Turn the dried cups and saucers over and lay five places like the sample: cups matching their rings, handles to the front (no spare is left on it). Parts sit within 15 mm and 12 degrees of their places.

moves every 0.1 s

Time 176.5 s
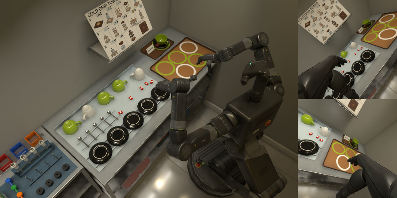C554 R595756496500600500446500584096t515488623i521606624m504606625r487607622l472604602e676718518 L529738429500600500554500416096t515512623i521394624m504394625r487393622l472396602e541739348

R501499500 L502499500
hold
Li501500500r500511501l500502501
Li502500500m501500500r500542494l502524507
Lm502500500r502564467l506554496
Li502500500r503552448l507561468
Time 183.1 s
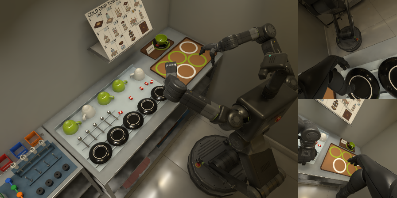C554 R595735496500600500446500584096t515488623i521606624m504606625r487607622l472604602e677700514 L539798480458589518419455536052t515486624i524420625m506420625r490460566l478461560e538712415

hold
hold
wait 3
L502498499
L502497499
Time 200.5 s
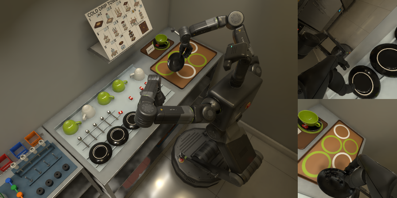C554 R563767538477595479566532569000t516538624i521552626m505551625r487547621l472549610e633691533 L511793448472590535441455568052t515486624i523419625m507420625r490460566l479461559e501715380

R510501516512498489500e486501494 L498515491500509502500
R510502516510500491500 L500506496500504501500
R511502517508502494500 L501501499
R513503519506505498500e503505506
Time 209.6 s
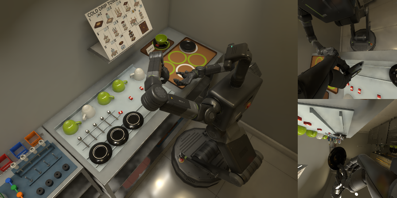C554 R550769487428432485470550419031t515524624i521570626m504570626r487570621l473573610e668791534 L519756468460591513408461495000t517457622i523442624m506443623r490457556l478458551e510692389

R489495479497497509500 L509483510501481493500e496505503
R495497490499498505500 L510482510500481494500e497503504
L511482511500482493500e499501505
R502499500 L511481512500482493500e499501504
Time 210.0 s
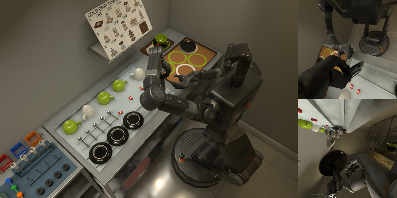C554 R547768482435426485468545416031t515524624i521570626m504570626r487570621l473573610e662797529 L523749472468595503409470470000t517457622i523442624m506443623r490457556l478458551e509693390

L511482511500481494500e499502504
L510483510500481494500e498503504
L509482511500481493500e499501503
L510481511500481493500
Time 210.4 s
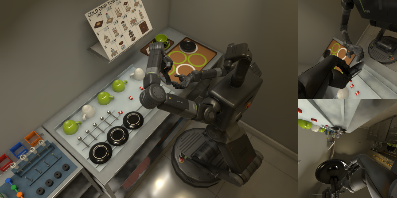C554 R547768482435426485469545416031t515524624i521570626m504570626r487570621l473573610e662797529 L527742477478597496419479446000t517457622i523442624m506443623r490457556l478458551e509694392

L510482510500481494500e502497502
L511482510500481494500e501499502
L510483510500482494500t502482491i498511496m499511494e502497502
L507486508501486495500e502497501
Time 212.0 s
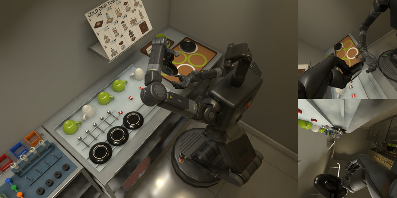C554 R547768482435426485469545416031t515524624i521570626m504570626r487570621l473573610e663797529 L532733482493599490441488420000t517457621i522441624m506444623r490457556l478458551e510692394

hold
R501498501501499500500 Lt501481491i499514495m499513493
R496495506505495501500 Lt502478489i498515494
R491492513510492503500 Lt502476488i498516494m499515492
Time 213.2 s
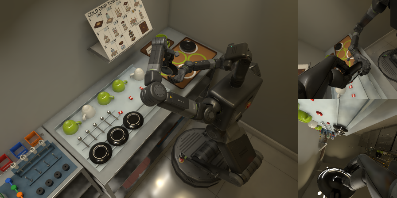C554 R539760485442427464478557421016t515531624i521562626m504562626r487564622l473567609e650785538 L532733482493599490441488420000t519458622i522442625m505446623r490457556l478458551e510692394

Rt500504500i500493500m500494500r500495500l500495500 Lt499475488m500511494
Rt500504500i500493499m500494499r500495500l500495500
R501499499t500504500i500493499m500494499r500495500l500495500
Rt500504500i500494500m500494500r500495500l500495500
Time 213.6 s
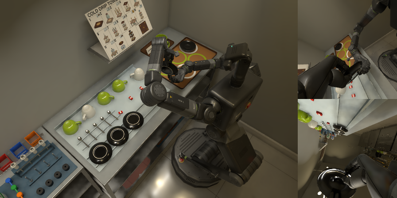C554 R539760485442427464478557421005t515535625i521554626m504555625r487558622l472560609e650785538 L532733482493599490441488420000t519457622i522442625m504446623r490457556l478458551e510692394

Rt500505500i500498500m500495500r500495500l500495500 Lt498476487i498517492m501512493
Rt501506498i500496498m500500499r500493500l500493500
Rt502519492i499490495m500497497r500494500l500493500
Rt504530485i498483492m501494496
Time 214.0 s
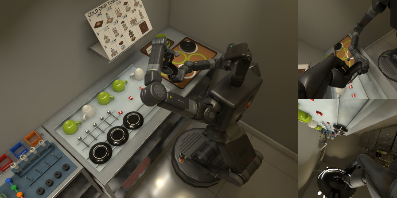C554 R539760485442427464478557421001t515538624i521554626m504553625r487551622l472553609e650785538 L532734482493599490441488420000t517457622i521442625m501446623r490457556l478458551e510692394

Rt504532484i498481491m501492496 Lt498476487m504513492
Ri500479491m501491496r500498500l500498500 Lt498482491i500513495m504510494
Ri502479490r501495497 L501498499t499494498i500505499m502504498
Rr501494497 Lt500501500i500499500m500499500
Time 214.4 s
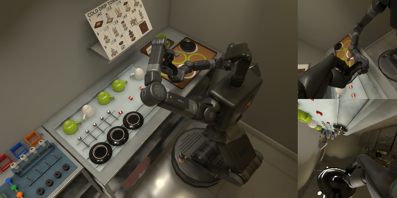C554 R539760485442427464478557421000t516539623i521554626m505553625r487549621l472550609e650785538 L532734482493599490441488420000t518458622i522441625m503446623r490457556l478458551e510692394

Li499499500m497499500
Rt502530485r501497499 Lt499501500i499499500m498498500
Lt499502500i499498500m499498500
L502499500t499509501i501494500m500493501r500502502l500501501
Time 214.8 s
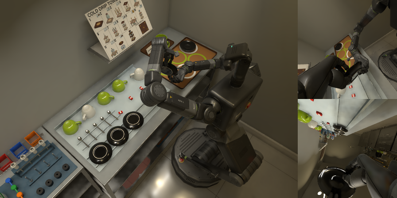C554 R539760485442427464478557421000t516539623i521554626m505552625r488549621l472550609e650785538 L532733482493599490441488420005t517461623i520439625m501443623r490457556l478458551e510692394

Lt498518501i502487500m501486502r500502504l501503503
Lt498521501i502484500m503481502r500502507l501502505
Lt499518501i502485500m502481501
Li501492500m503489500
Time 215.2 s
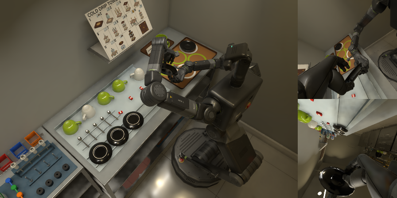C554 R539760485442427464478557421000t516539623i521553625m505552625r488548621l472550609e650785538 L532733482493599490441488420047t515483624i523421626m503422625r490459563l479461556e510692394

Li501497500m503495500r500500502l500500502
Lt500502500r500500502
Lr500500502l500500502
hold
Lr500500501l501500502
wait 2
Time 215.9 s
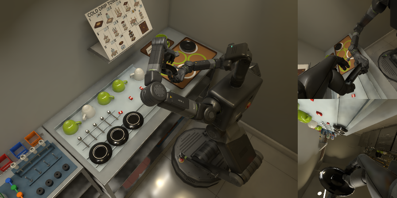C554 R539760485442427464478557421000t516539623i521553625m505552625r488548621l472550609e650785538 L532733482493599490441488420051t515486624i524420626m506420625r490459566l479461560e510692394

hold
R503500501
R504502502
R506504505502500500500
R507504508504501500500t501530485 L501497500
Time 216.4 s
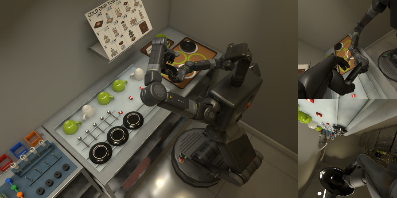C554 R540762486442428463478558421000t516539623i521553625m505552625r488548621l472550609e651785539 L532733482493599490441488420051t515486624i524420626m506420625r490459566l479461560e510692394

R509505516508503500500 L502487501
R511505523512504499500 L503477501e503496504
R513505529516505499500 L502477500500500501500e501499504
R514505531518505499500 L498486497499500501500e499502502
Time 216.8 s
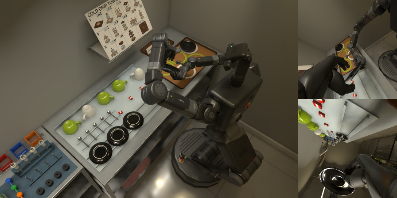C554 R544765495439435455475570433000t516539623i521553625m505552625r488548621l472550609e658779543 L533727483492599490441488420051t515486624i524420626m506420625r490459566l479461560e510691395

R514505533518506498500 L491501491498500502500e496506496
R514505533518506498500 L485515486497500502500
R514505533518506498500 L480529481496500503500
R514506533517506496500 L476538477496501503500
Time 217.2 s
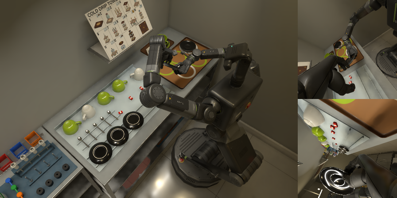C554 R549768509433450445472586456000t516539624i521553625m505552625r488548621l472550609e667768548 L527732478489598486441483421051t515486624i524420626m506420625r490459566l479461560e508695392

R515506535516506494500 L475543476496501504500
R516506536514506492500 L475543476496501504500
R517506539512507490500t500530485e518472504 L475543476495501504500
R517506540510508487500 L475542477495501504500
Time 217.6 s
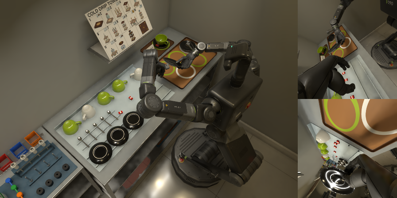C554 R555772525423470443479595478000t516539624i521553625m505552625r488548621l472550609e676757550 L516751467484597480441475423051t515486624i524420626m506420625r490459566l479461560e504704383

R517506540509508486500 L475542477495500504500
R518507541508508485500 L474542476496500504500
R518507542507508484500 L475542476496501504500
R518507541507508484500 L475542477496501504500
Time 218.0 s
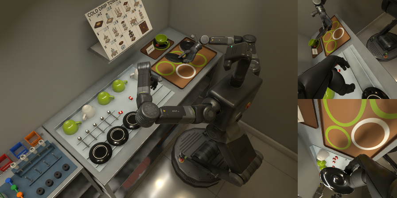C554 R562777543413495450499600492000t516539624i521553625m505552625r488548621l472550609e680748551 L505769457479594474442467425051t515486624i524420626m506420625r490459566l479461560e503712377

R517507541508508484500 L475542477495501504500
R517507541508508484500 L475542477495501504500
R517506542507508484500 L475542476496501504500
R517507540507508484500e493485502 L476540477496501503500
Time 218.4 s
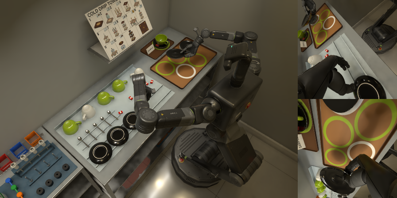C554 R568782561410522462523597502000t516539624i521553625m505552625r488548621l472550609e680742551 L494787447474591468443458429051t515486624i524420626m506420625r490459566l479461560e502719373

R516507540508508484500 L481531482497500503500
R516507540508508484500 L488521488498500502500
R517508541508509484500 L494510494
R516507539507508485500
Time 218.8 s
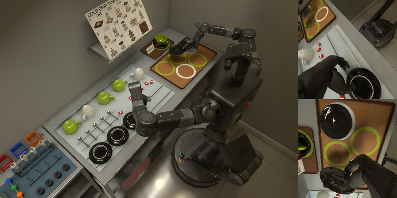C554 R575786579415546476545589509000t516539624i521553625m505552625r488548621l472550609e675737552 L488798441472589465444455431051t515486624i524420626m506420625r490459566l479461560e501722372

R512506530506506488500 L501498500500500501500
R508504520504504492500
R504501509502502496500t499529486r500497498
hold
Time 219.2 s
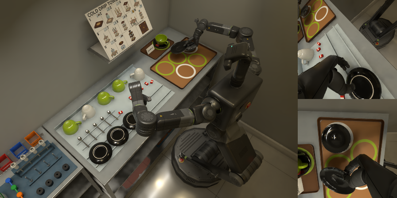C554 R579789590420558485557581511000t516539624i521553625m505552625r488548621l472550609e670736553 L488797442471589464444454431051t515486624i524420626m506420625r490459566l479461560e501722372

hold
L501499499
hold
hold
R499510499501500498500t499528487m499494497r501498499 L500511499e499497506
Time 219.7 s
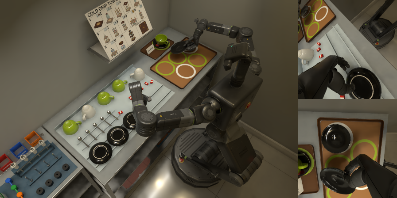C554 R579789590420558485557581511000t515538624i521553625m505552624r487548621l472550609e670736553 L488797441471589465444454431051t515486624i524420626m506420625r490459566l479461560e501722372

R498522498501500496500t499527487i499481491 L499522498e499494509
R498528498501500495500t499526488i499482491 L498527497500501500500
R498527498501500495500m501495498r500498499e489505501 L498525497
R498523498501500495500t500525489i501481491m501496498 L498519495e498501507
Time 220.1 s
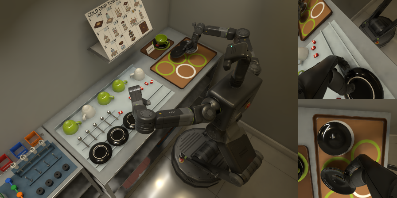C554 R578800589425564486563577512000t514538624i518553625m504552624r488548621l472550609e666738554 L487808441471589464444454431051t515486624i524420626m506420625r490459566l479461560e500721375

R498519497501500495500t500524489 L496512493500500500500t500498500i500502500m501502500e499499504
R500516498501501495500 L496506494499500501500t500495500l500500499e500498501
R500513499501500495500 L498504496498500501500t500489499i500505499m500505499r500500498l500500498e500497503
R499513499501500494500 L500504497497500502500t501480497i499509499m500509498r500500497l500500497
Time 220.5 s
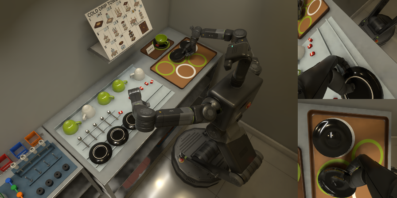C554 R578808589430570487569572513000t514538624i519553625m504553625r487549621l472550609e661740554 L486811439470588463444452432048t515485624i523422625m507422625r490459565l479461559e500720377

R497510500501500494500 L500504498496500503500t502477496i499510499m499509498r500500497l501500497
R498508499501500494500t500523490m500494497 L500503498495500504500t503470493i499512498m500512497r500500497
R499508499501500494500t500517494i501484493m500495498r501497499 L500503498494500504500t502474495i499509499m500509498r500500497l501499498
R500505499t500506498i501494498m500498499r500498499 L501503499494500505500t502477495i500507498m500507498l501499498
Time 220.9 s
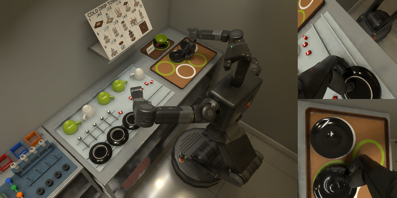C554 R577812589435575488574566514000t514539623i519554626m503554626r487551622l472550609e656741554 L485811439464582456448443436039t514481624i523426625m506427624r490459562l479461556e500717382

Rt500499500i499500500m501500500r500499499l500501500 L501503499494500505500i499508498r500500497l500500498
R501498499t500499500i499501500m501501499r500500499l500502500 L501502498496500503500t503474494i499511498m499508498l500500498
R502497499t500498500i499501499m500501499r501501499l500503500 L500502497t503475494i499513498m499509498r500499497l500500498
R503496499t500498500i500501499m500502499r500502499l500503500 Lt503475493i499514497m499510497l500499498
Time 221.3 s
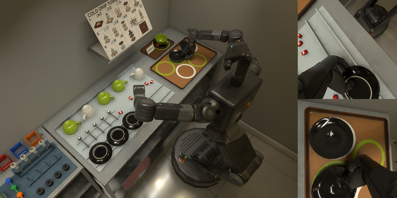C554 R578813589436576488575565514005t514537624i519557626m504556626r487553622l472552609e656741554 L485811439460577451451437440033t514477624i523428625m506430624r490459559l479460553e500715387

R504496499t500494500i499507500m500506500r500508500l500507500 Lt503474493i499515497m500511497
R506496499t501492501i501510500m500509500r500512500l500511500
R509496500t501494501i501510499r501509500l500513500 Lt503473492i499514497r500499499l500499499
R513495500i502503499m500505499r501506500
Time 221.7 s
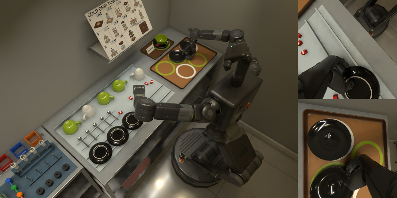C554 R580812589436576488575565514020t515530624i519566625m504564625r487564622l472562609e658740554 L485811439459577451451436440032t514477624i523429625m506431624r490458557l478459552e500715387

R516492500500500501500m500502500
R516481500499500503500i501498501m500500501r500501500
R514470498499500505500t500497500i501502501m500502501r500503500l501504500
R508466492497500507500t500495500i501504500m500504500r500505500l501505500
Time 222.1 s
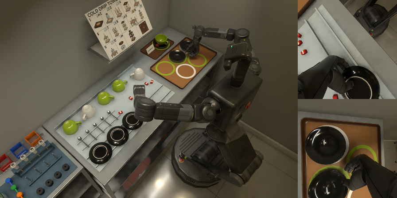C554 R586805589433573488572568514023t515528625i521566626m504566626r488566622l472568609e667738554 L485811439459577451452436440032t514477624i524430625m506432624r490458557l478459551e500715387

R502471484494500509500 L500501497
R494478475491499511500i500502500 L499495497
R488484467489499513500e515500497 L499489496
R486487463487499514500 L499485496
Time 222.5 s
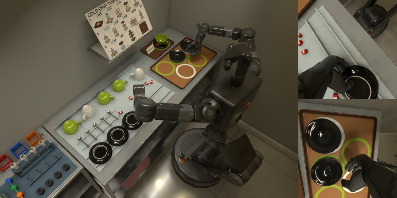C554 R584795579423560479561579505031t515524625i521570625m504570625r488571622l473572609e675737552 L484809438459577451451436440027t514474623i524430625m506434624r490458557l478459551e500714386

R486488462487499514500 L499483497t503473492i498516496m499510497r499499499
R486490462487498514500 L499479497
R485490462487498515500 L499474497i498516496
R485489462487498515500 L498468497t503478492i499515496m500507498
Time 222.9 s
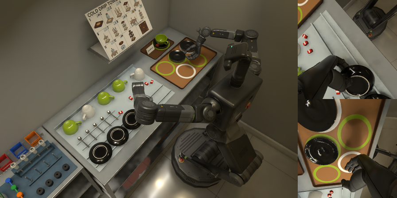C554 R578789563414539468544589490031t515524625i521570626m504570625r488571622l473572609e680740551 L484801437460577451451437440014t515467623i523435624m506440623r489457556l478459551e502711381

R485489462487499514500 L497463496
R485489462487499514500 L499458498501500499500t502481493i499512497m500506498
R485490462487499514500 L503457500502500499500m500508497
R485490462488499515500e504509498 L510457507503499498500t501483494m500509497
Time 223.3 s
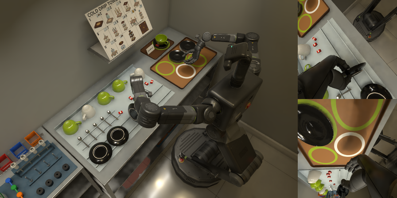C554 R571784547409514462526593472031t515524625i521570626m504570625r488571622l473572609e683745550 L483785436461579453450439439002t516459621i523442623m506442622r489457556l478459551e505707375

R485489461487499515500 L517458514504499496500i498510497m499510497
R485489461487498515500 L524460522505499495500i498511496
R485490462487498514500 L529463527507498494500t500484494i498512496m499510496
R484490461487499514500 L533465530508498494500m500510496
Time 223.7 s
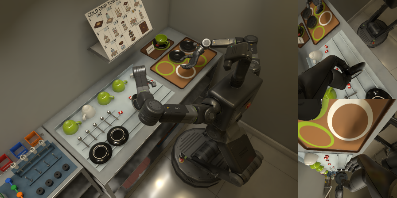C554 R565779530409487460507589455031t515524625i521570626m504570625r488571622l473572609e683750550 L492768445467585459447447433001t516459622i522443624m505444623r489457556l478459551e507702376

R484490460487499515500 L534465531508498494500t500482493e503489511
R484489461488499515500 L534466530508499494500i499512495m500511495e503489512
R484489461488498514500 L533466530508498493500
R484489460487498514500 L534466531509498493500
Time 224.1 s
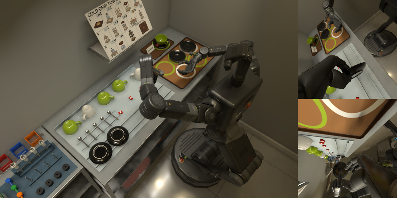C554 R558774514415462463491579439031t515524625i521570626m504570625r488571622l473572609e679761548 L506755459476592469445460427001t516460622i523444624m507444624r489457556l478459551e509696382

R484490459487499515500 L534465531509498493500t500481492
R484490459487499515500 L534465530509499493500
R484489460488499514500 L533466530508499493500e504492516
R483489460488499514500 L533466530508498493500e500498518
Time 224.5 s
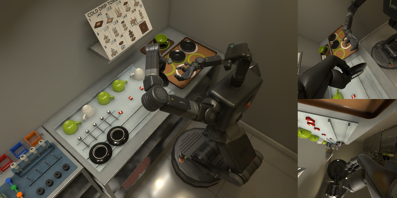C554 R551769497426439472477562425031t515524625i521570626m504570625r488571622l473572609e670779543 L521741473485597480443475421001t515459623i523444624m507444624r489457556l478459551e511691388

R484489462488499514500 L532468529508498494500e498501518
R487491470490499511500 L525474522507499495500e498501514
R492494480493499507500 L517482514505499496500e498502510
R497497489 L509491507e499502505
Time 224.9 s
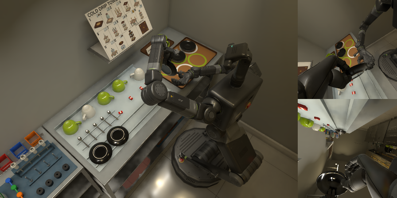C554 R546765485437425481470546417031t515524625i521570626m504570625r488571622l473572609e661794532 L531730483493599489444487418001t515459623i523444624m507444624r489457556l478459551e510691395

L504497502e499502502
Lt499481492i498512496m499512494
L501498499
hold
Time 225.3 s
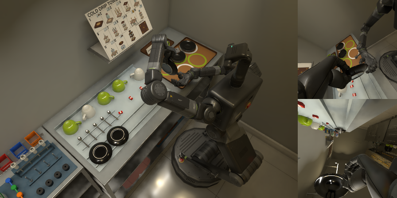C554 R546764484437424481470546416031t515524625i521570626m504570625r488571622l473572609e660795531 L532730484493599490444488418001t515460623i523445624m507444624r489457556l478459551e510692395

hold
hold
R496490501504502499500 Lt501475488i498513494m498514492
R491482502507503498500 Lt501474488
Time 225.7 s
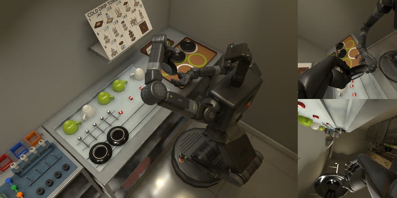C554 R545763484437425480469547417031t515524625i521570626m504570625r488571622l473572609e660794533 L532730484494599490444488418000t515460623i523445624m508444624r489457556l478459551e510692395

R490481500506502498500 Lt501473487i497514493m497516491
R491486498503501499500t500504500i500497500m500497500r500497500l500498500 Lt502472487i497513494
R492488496t500506500i500494500m500495500r500495500l500495500 Li498514494
R493489497t500506500m500495500r500495500
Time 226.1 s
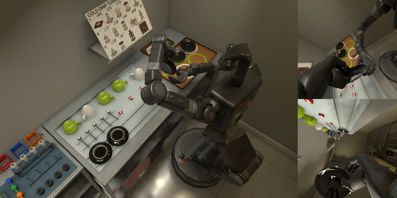C554 R541757484435427478468553421026t515527625i521567626m504568625r488568622l473570609e654788537 L532730484494599490444488418000t513460623i522445624m501446623r489457556l478459551e510692395

R496493498t500505500i500494500m500495500r500495500l500495500
R499497499t500505500i500494500m500495500r500495500l500495500
Rt500505500i500494500m500495500r500495500l500495500
Rt500505500i500494500m500494500r500494500l500495500
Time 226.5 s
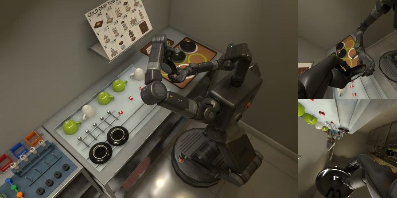C554 R539756483435427478468553421013t515533625i521560626m504562626r488562622l473563609e652787538 L532730484494599490444488418000t513461624i525446624m501446623r489457556l478459551e510692395

Rt500505500i500499500m500494500r500494500l500495500
Rt500505500m500494500r500494500l500495500
Rt500505500m500494500r500494500l500495500
Rt500505500m500499500r500495500l500495500
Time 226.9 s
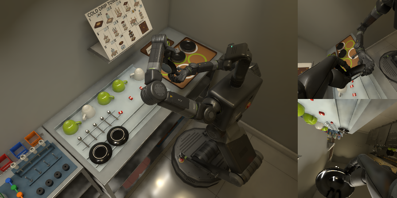C554 R539756483435427478469553421004t515538625i521559626m504556626r488555622l472557609e652787538 L532730484494599490444488418000t513461624i525446624m501446623r489457556l478459551e510692395

Rt500506497i500495498m500497498r500496500l500495500 Lt503470485i495514493
Rt502519492i499488496m501494496
Rt504529485i499482493m501489494r501495498
Rt504532483i499482493m501489495r501494497 L501499500t502477490i499512495m504513492
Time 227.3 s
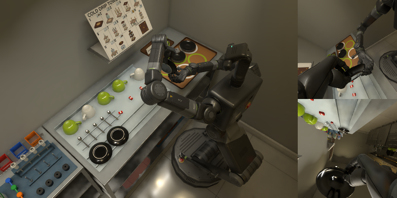C554 R539755483435427478468553421000t516541624i521556625m504555625r488551622l472553609e652787538 L532730484494599490444488418000t512461623i521446624m501446623r489457556l478459551e510692395

Lt501492497i500504498m502504498
Ri498483492 Lt500501500i501500500m500499500
Rr501496498 Lt500501500i500499500
Lt500502500i500498500m499498500
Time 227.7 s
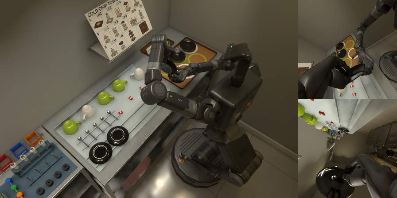C554 R539756483435427478469553421000t516542624i522556625m505555625r488550621l472552609e652787538 L532730484494599490444488418004t513463624i522444625m501445624r489457556l478459551e510692395

Lt500502500i500498500m499498500
Lt501507500i500494500m500493501r500501502l500501501
Lt502512500i501486500m501486501r501503504l500501503
Lt502516500i501479500m503482501r500502506
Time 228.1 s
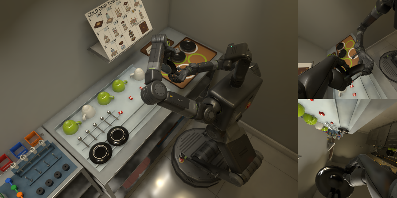C554 R539756483435427478469553421000t517542623i522557625m505555625r488549621l472552609e653787538 L532730484494599490444488418017t513469624i523437625m501438624r490458558l478459552e510692395

Lt501517501i501481501m502481501r500501504l501501505
Rt502529484i498480491r500498499 Li501490501m504488501
Li500497500r500500502l500500503
Lm503499500r500500502l500500502
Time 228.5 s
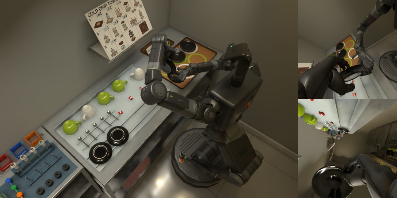C554 R539756483435427478469553421000t519542624i528556625m505555626r488550621l472552609e653787538 L532730484494599490444488418051t514486625i524419626m505420625r490460562l478460557e510692395

Lt501501500r500500502
Rt499531483i491484492m500489494 Lr500500502l501500501
Lr500500502l501500501
hold
